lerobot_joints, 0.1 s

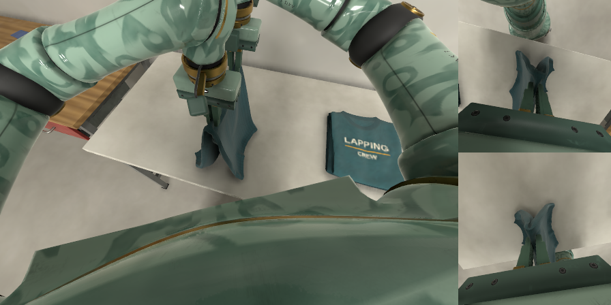R joints 90 25 -73 86 133 -133 -42, 513 -122 299, -1 0 -100, -49 -87 1, 7. L joints 89 6 -75 107 138 -134 119, 350 -30 299, 0 0 -100, 49 87 0, 6. Torso joints 377. Base. Camera 114 -14 592, 43 -10 -90, -22 -97 0
{"right_j1.pos": 89.9, "right_j2.pos": 24.8, "right_j3.pos": -72.8, "right_j4.pos": 85.6, "right_j5.pos": 133.1, "right_j6.pos": -132.6, "right_j7.pos": -42.4, "right_grip.pos": 7, "left_j1.pos": 89.2, "left_j2.pos": 6.4, "left_j3.pos": -74.8, "left_j4.pos": 106.6, "left_j5.pos": 138.1, "left_j6.pos": -134.0, "left_j7.pos": 119.3, "left_grip.pos": 6, "t1.pos": 376.8, "forward.pos": 0.0, "left.pos": 0.0, "turn_left.pos": 0.0}

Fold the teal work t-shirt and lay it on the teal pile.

{"right_j1.pos": 93.7, "right_j2.pos": 24.6, "right_j3.pos": -73.7, "right_j4.pos": 84.6, "right_j5.pos": 137.3, "right_j6.pos": -134.1, "right_j7.pos": -40.9, "right_grip.pos": 4, "left_j1.pos": 93.2, "left_j2.pos": 6.2, "left_j3.pos": -74.1, "left_j4.pos": 105.6, "left_j5.pos": 142.3, "left_j6.pos": -134.2, "left_j7.pos": 119.6, "left_grip.pos": 3, "t1.pos": 375.8, "forward.pos": 0.1, "left.pos": 0.0, "turn_left.pos": 0.0}
